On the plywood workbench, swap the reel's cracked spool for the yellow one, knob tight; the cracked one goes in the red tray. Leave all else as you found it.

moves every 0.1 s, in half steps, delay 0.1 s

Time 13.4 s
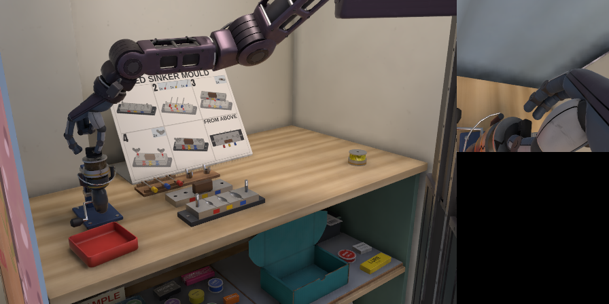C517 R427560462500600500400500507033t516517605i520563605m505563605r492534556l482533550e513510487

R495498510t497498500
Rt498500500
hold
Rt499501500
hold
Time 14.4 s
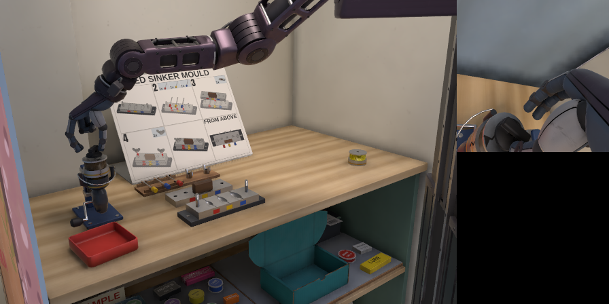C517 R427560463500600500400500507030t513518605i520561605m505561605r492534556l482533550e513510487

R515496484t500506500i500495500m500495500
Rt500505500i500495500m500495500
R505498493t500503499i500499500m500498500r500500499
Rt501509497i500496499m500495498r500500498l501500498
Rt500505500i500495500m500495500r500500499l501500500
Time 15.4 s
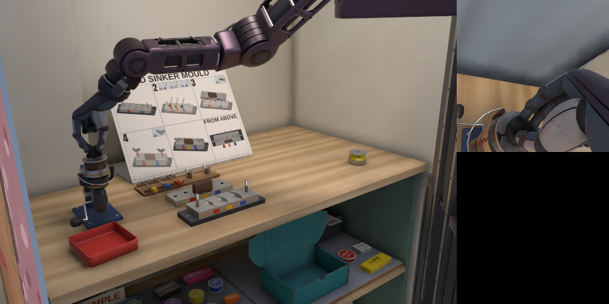C517 R429559461500600500400500507010t512526604i520548606m505548606r492534555l482533550e514511487

Rt500504499i499499499m500498498
Rt501512497i499496498m500496497r500500498l500500498
Rt502518495i498494497m499493496
Ri499493497m499493496r500500497l501500498
Ri499492497m499492496l501500498
Rt501514495i499491497m500491496r500500498
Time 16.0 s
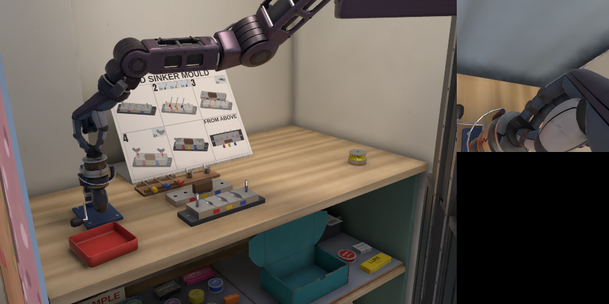C517 R429559461500600500400500507005t513530604i519548605m505547605r492534553l482533548e514511487

Rr500500498l500500498
Rr500500498l500500498
hold
R501496499r500500498l500500498
R503486497
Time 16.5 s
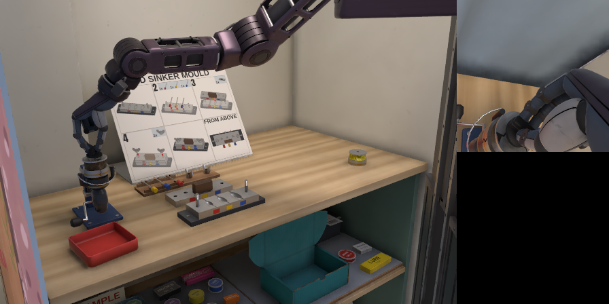C517 R429559461500600500400500507005t513529604i520548605m505547605r492533550l482533545e514511487

R503474497e497488511
R506466495m499492496r500501498l500501499
R513466491500502500500
R535478479500506500500
R559498467500510500500
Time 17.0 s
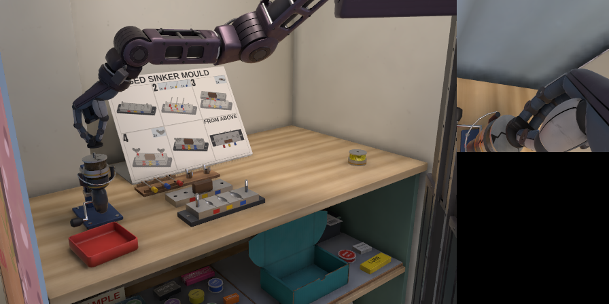C517 R432553459500600500400500508005t513529604i520547605m505547605r492534548l482534544e515510490

R578524458500514500500
R583546455500514500500t501515494i498493497r499501499l500501499
R581564455500514500500
R573576459500514500500e548544482
R565586461500512500500
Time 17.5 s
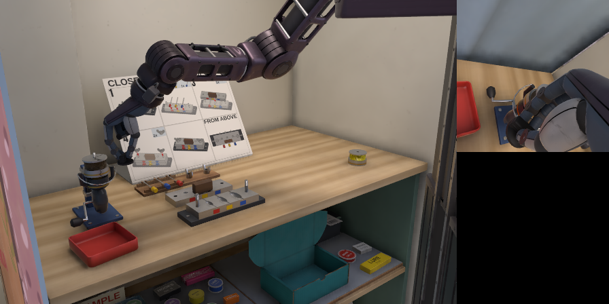C517 R450564450499600500402499520005t512530604i519548605m505547605r491535547l482535543e527520488

R556594469501510499500
R544602474501506499500
R534602481500506500500
R521594487
R512578492
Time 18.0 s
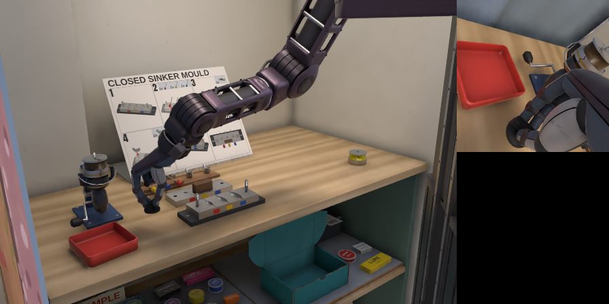C517 R460589444500600500403500526005t512530604i519548605m505547605r491535547l482535543e535529480

R504556496e498506480
R501538499t501511496i500494498m500494497r500501500
R500518500t500504499i500498499m500498499
Rt500499500i500501500m500501500r500499500
R501500499t500497500i500504500m500503500r500499500
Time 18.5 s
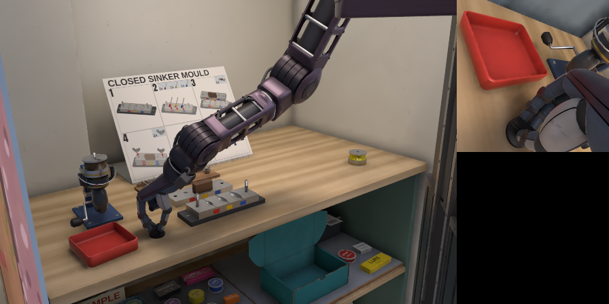C517 R461597444500600500403500526007t512528604i520548605m505548605r491536547l482535543e535530476

Rt500495500i500505500m500505500
Rt500492500i500508500m500511500r500500503l500500502
Rt500495500m500508500r500499503l500499503
Rr500499506l501498505
Rl500499503
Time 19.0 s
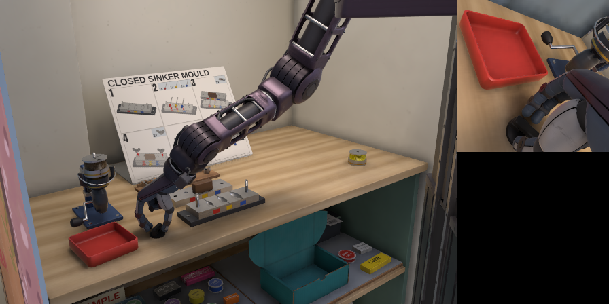C517 R461597444500600500403500526023t512522604i519557605m505558605r492534550l482534546e535530476

Rt500500501l500500503
Rr500500502l500500501
Rr500500502l501500501
Rl501500501
hold
Rl500500501
hold
R497500497
hold
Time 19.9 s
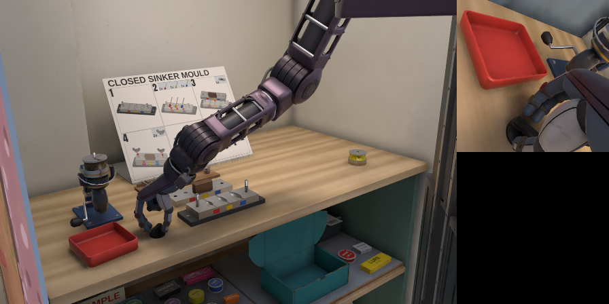C517 R461597444500600500403500526023t512521605i519557605m505558605r492534555l482533550e535530476

hold
hold
R501482499t501499500
R500462500t501494500i500506500m500505500
R497440500t500483500i500517500m500517500
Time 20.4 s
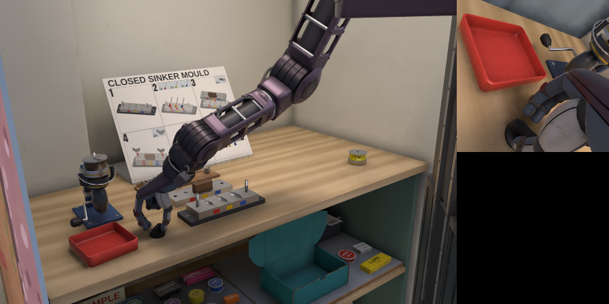C517 R461594444500600500403500526026t513520605i519558605m505559605r492534555l482533550e535529478

R493426501t500495500i500505500m500505500
R484410506500498500500t500487500i500512500m500512500e482478534
R474400513500494500500t500491500i500509500m500508500
R459398520501492499500
R448404525501490499500
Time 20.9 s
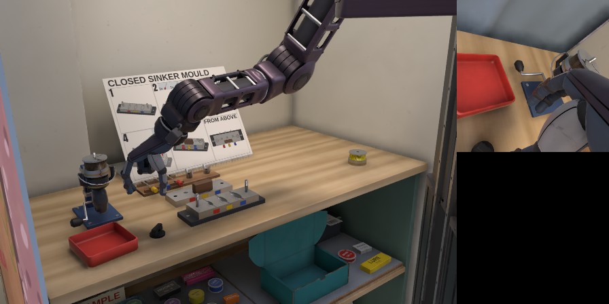C517 R456573447499600500403499523060t512503605i520576605m505575606r492534555l482533550e531524486

R434414532500488500500i500501500
R426424537500486500500
R415438543500486500500
R412454543500486500500
R421488538500486500500
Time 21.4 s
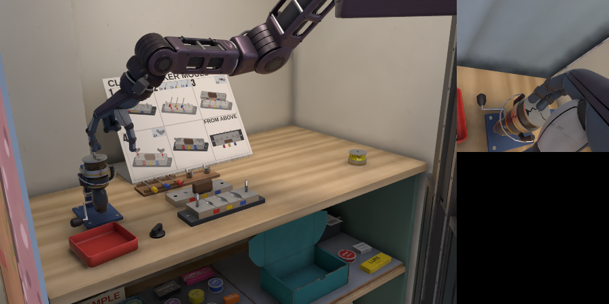C517 R437556456500600500401500512063t512502605i520577605m505577605r492534555l482533550e518513490

R439518530500488500500
R465544518e481492488
R488552505t500503500i500494500m500494500
R501548499t500509500i500488500m500488500
R503538497m500488500
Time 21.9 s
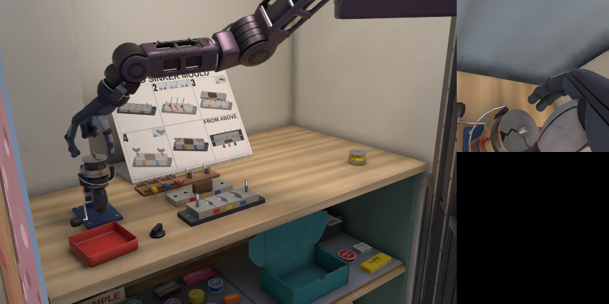C517 R429564461500600500400500507055t512504605i520572605m505572606r492534555l482533550e513511486

R503522497t500509500i500489500m500488500
R502508496t500508500i500488500m500489500
Rt500504500i500495500m500499500
Rt501502499i500499499m500498498
R503500497t501512498i499496498m500494497r500500498l500500499
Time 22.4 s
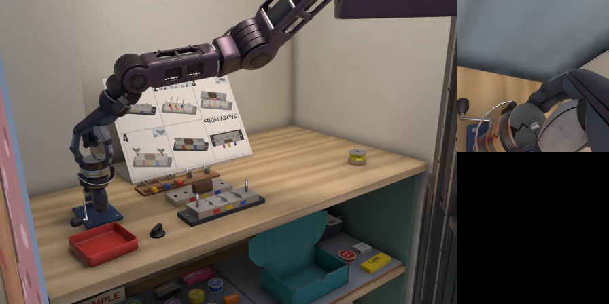C517 R429567461500600500400500507040t512510605i520563606m505563606r492534555l482533550e514512485

R503490497t502520496i499491498m500489496l501500498
R501472499t502521496i499489498m500489497r500500497
R500452497t501522496i499486498m500486497l501500498
R503442497t501521496m500486496r500500498l500500498
R505440493500498500500r500500498
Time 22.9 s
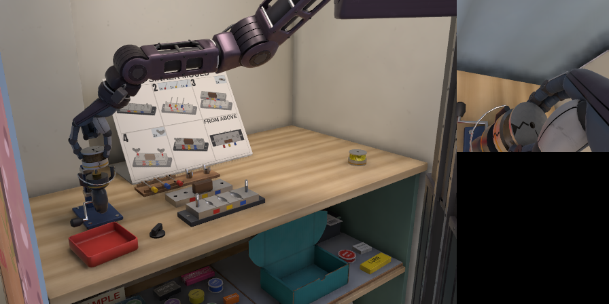C517 R429560461500600500400500507037t513513604i520562606m505562605r492533552l482533547e513510487

R505442485500496500500i498487497r500500498l500500498
R512458462500492500500
R521490433500486500500r500500498l500501498
R526524412500480500500
R527548407500480500500
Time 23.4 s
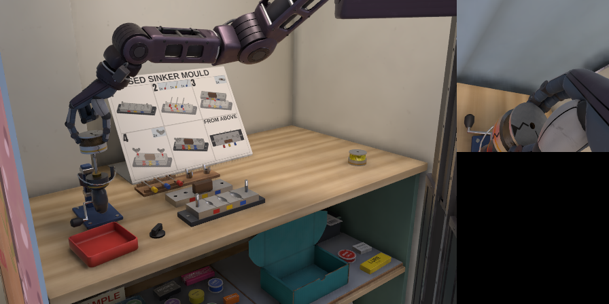C517 R432554450500600500400500498037t512512604i520562605m505562605r492533549l482534544e513511486

R525566416500482500500r500501499l500501499
R523578426500484500500e505526458
R519586440500486500500
R514584455500490500500
R510576472500494500500t502522496r500501499l500500499
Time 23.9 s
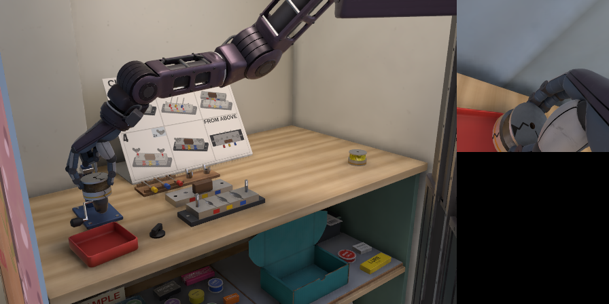C517 R437573434500600500401500485037t512512604i520562605m505562605r492534548l482535543e514517475

R505556485
R503534495
hold
R501502499r499501499
hold
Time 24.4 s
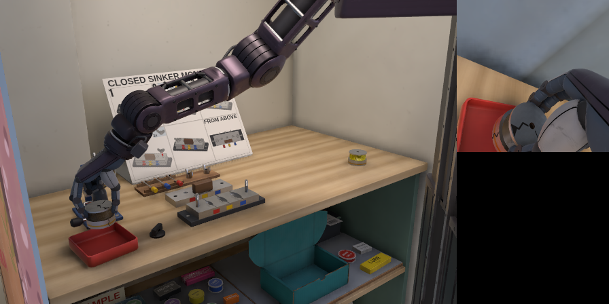C517 R437581432500600500401500484037t513512604i520562605m505561605r491536547l481535542e515519471

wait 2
R501520499
R501540499
R501552499
R500550497
R501542499
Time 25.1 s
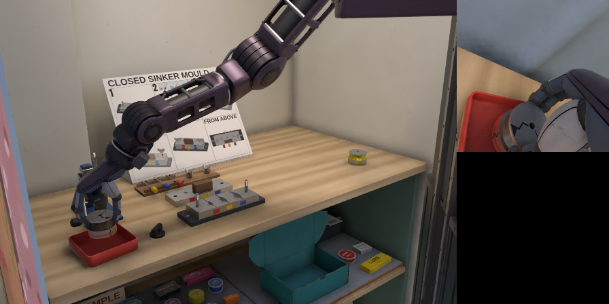C517 R437589432500600500401500484037t513512604i520562605m505561605r491536547l481535542e514520466

R501530499t501517497i499491498m500490497
R501516499t500506499i500497499m500497499
Rt500499500i500501500m500501500
Rt500497500i500504500m500503500
Rt500496500i500505500m500505500
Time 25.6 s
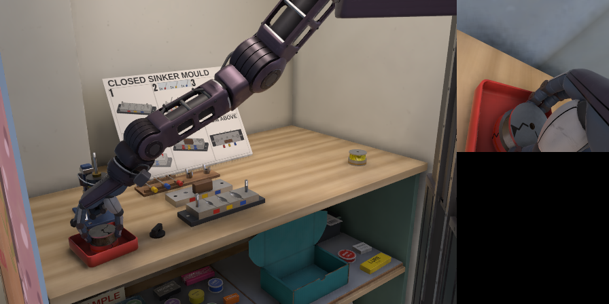C517 R437594432500600500401500484040t513510604i521563605m505563605r491536547l481535542e514521463

Rt500488500i499516500m500516500r500499503l500499503
Rt500490500i499512500m500514500
Rt500495500m500509500r501498506l501498505
Rt500501500l501499502
Rr500500503l501498503
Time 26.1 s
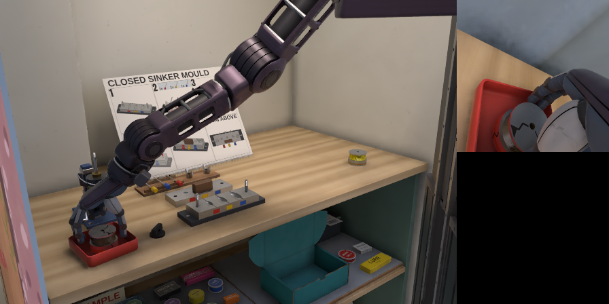C517 R437594432500600500401500484064t513500604i520577605m505577606r492534551l482533546e514521463

Rr500500503l501499502
Rr500500502
hold
Rr500500501l500501501
R501488499
R501470499
R502446506t500499500i500501500m500501500
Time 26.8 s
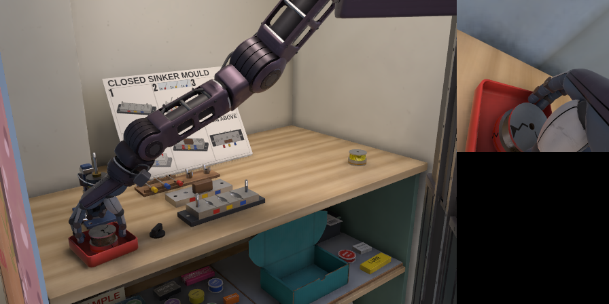C517 R437593432500600500401500484063t513502605i519577605m505577606r492534555l482533550e514521465

R505428514e507490558
R509414532t500498500
R516406548t500499500i500501500m500501500
R520406568
R526414581
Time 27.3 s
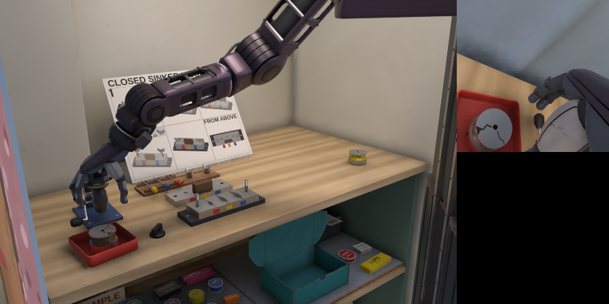C517 R439574439499600500401499484065t513500605i520578605m506578606r492534555l482533550e518517483

R531426592500502500500
R537436598499504499500
R541446603499504499500e549458588
R545452605500506500500e555454585
R549458603500508500500
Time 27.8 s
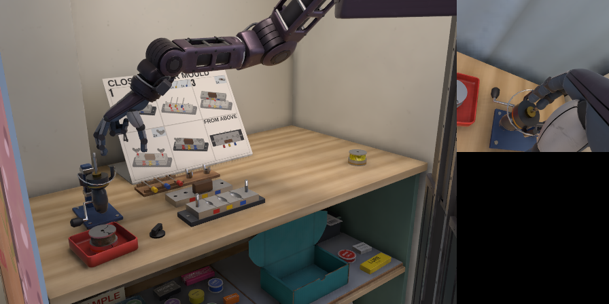C517 R448557463500600500401499486066t513500605i520578605m506578606r492534555l482533550e529508505

R555462604501510499500
R559468603501512499500
R564472599500512500500
R568476597499514499500
R574478595500518500500
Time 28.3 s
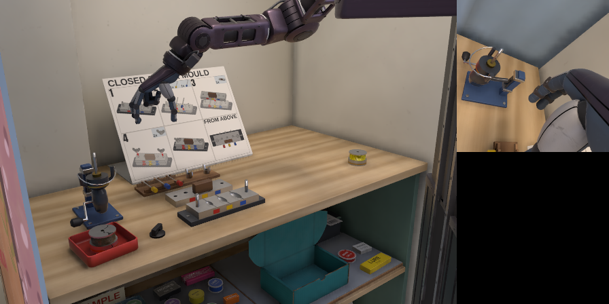C517 R462549489499600500400499496066t513500605i520578605m506578606r492534555l482533550e548497520

R580480592501520499500
R586482587501522499500
R592486582500526500500
R596490575500528500500
R602490570500530500500
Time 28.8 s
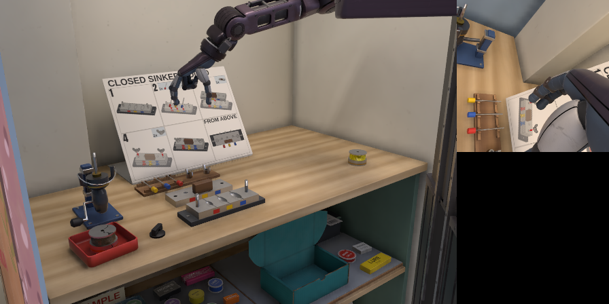C517 R482545511499600500401499514066t513500605i520578605m506578606r492534555l482533550e568478528

R605492561499532499500
R609496553499534499500
R613498546500538497500
R617498538500540500500
R617500532500540500500
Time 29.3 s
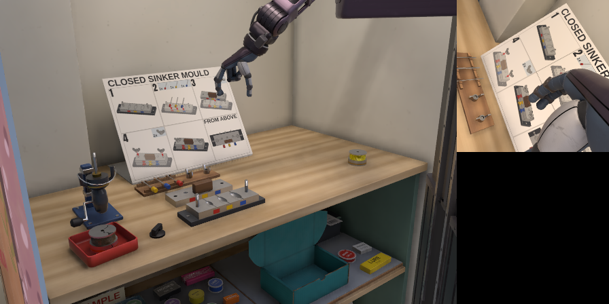C517 R509544525500600500409500542066t513500605i520578605m506578606r492534555l482533550e579452528

R622502526500542500500
R621504518500544500500
R620504511500544500500
R619506504499544499500
R618506500499544499500
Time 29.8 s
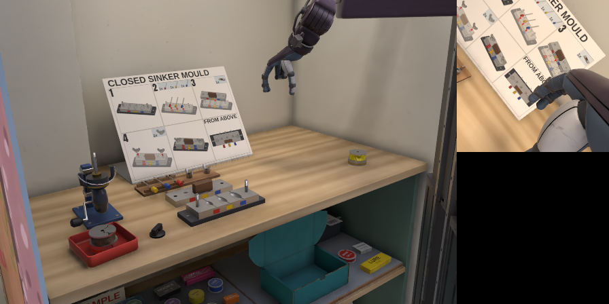C517 R539544530499600500429499571066t513500605i520578605m506578606r492534555l482533550e588442523

R615508494500544497500
R614508490501542499500
R613508485501542499500
R611510484500542500500
R610510480499544499500
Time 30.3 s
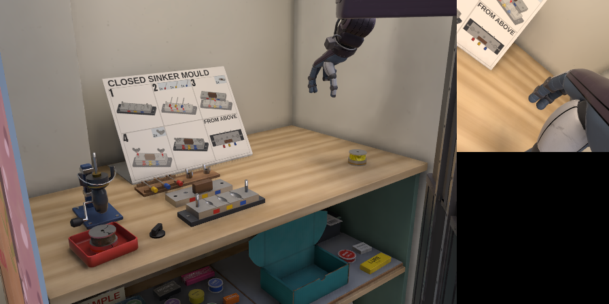C517 R567546529499600501459499591066t513500605i520578605m506578606r492534555l482533550e594440520

R608512477499542499500
R603512475499540499500e522512494
R585510478500534497500e530512489
R562508482500526497500e531512486
R536506487501516499500e525508489
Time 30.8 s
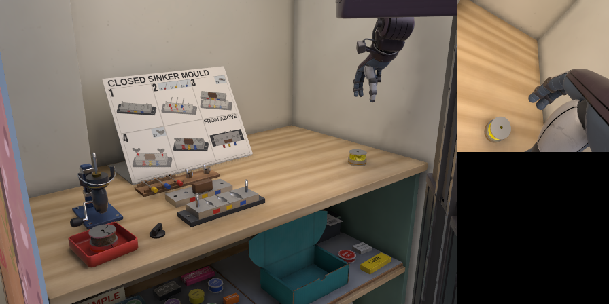C517 R592549524500600500491500600066t513500605i520578605m506578606r492534555l482533550e600442518

R515504492500506500500e515504492
hold
hold
hold
R497498500
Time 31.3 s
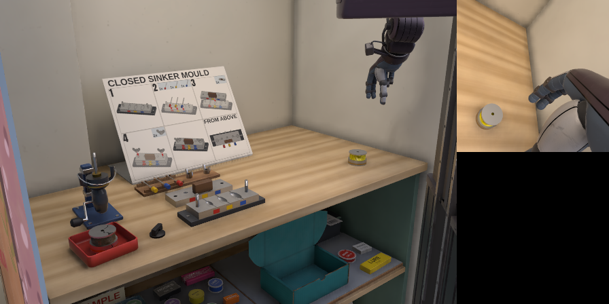C517 R595550523500600500496500600066t513500605i520578605m506578606r492534555l482533550e602443517

hold
R499508499e499508501
R497522497e499524501
R496540498e499540501
R496552498e499552501
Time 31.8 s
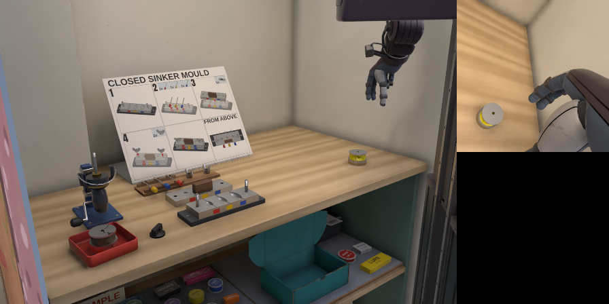C517 R595553523500600500495500600066t513500605i520578605m506578606r492534555l482533550e601447517

R499562499e497564505
R499554499e498556504
R499546499e497548503
R497542497e499542501
R497544497e500544500
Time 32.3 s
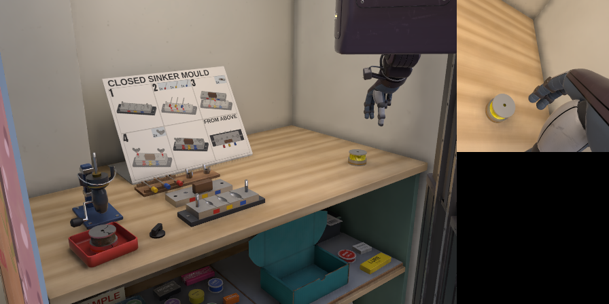C517 R595566523500600500495500600066t513500605i520578605m506578606r492534555l482533550e601460518

R497544500e501544499
R497542500e501542499
R499532499e503532495
R497518497e505516493
hold
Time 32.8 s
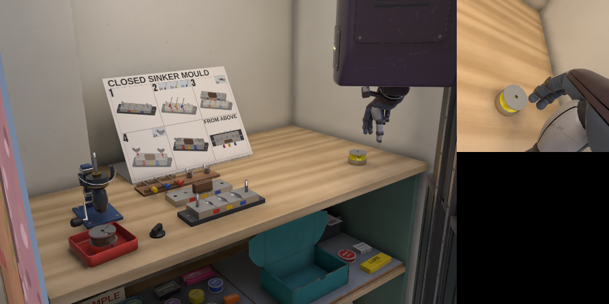C517 R595576523500600500495500600066t513500605i520578605m506578606r492534555l482533550e601469517

hold
hold
hold
hold
R499502499
R499514499e499516501
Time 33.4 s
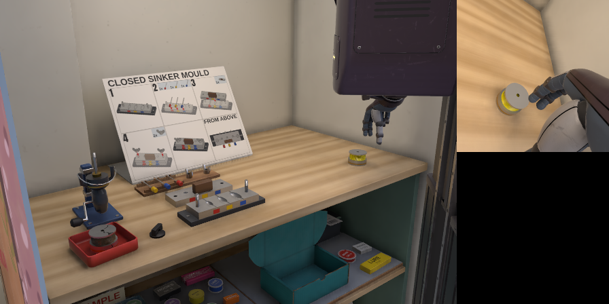C517 R595576523500600500495500600066t513500605i520578605m506578606r492534555l482533550e601469517

R499530499e499532501
R496544498e500544500
R497540500e501540499
R497528497e501528499
hold
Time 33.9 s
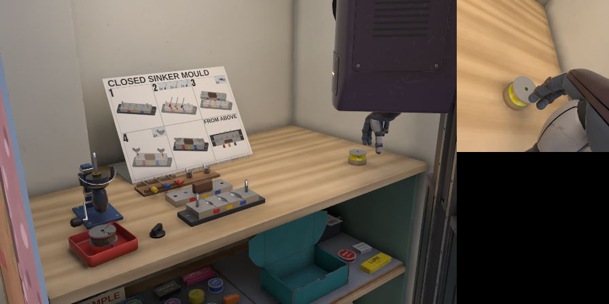C517 R595584523500600500495500600066t513500605i520578605m506578606r492534555l482533550e601478517

hold
hold
R497500500
hold
R499500501
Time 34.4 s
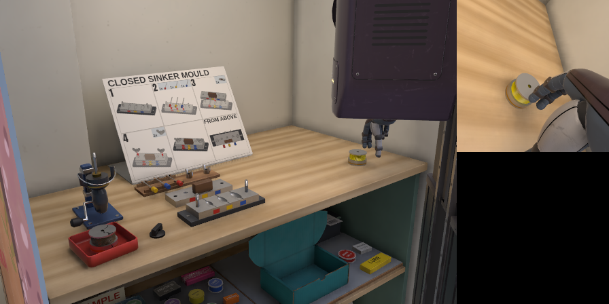C517 R595585523500600500495500600066t513500605i520578605m506578606r492534555l482533550e601478517

R496500517
R492500536500502500500
R488500562499504499500
R487502579e503492495
R485510580501504499500e515506492
